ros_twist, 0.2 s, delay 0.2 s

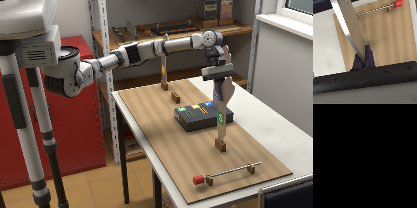R 808 -46 236, 8 -45 -89, -99 -17 0, 4. Base. Camera 376 -1142 827, 14 87 -47, 98 -18 -3

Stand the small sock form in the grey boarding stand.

twist: {linear: {x: -0.069, y: 0.224, z: 0.031}, angular: {x: 0.00, y: 0.00, z: 0.00}}
gripper: {position: 0.000}
cmd_vel: {linear: {x: 0.000, y: 0.000}, angular: {z: 0.00}}
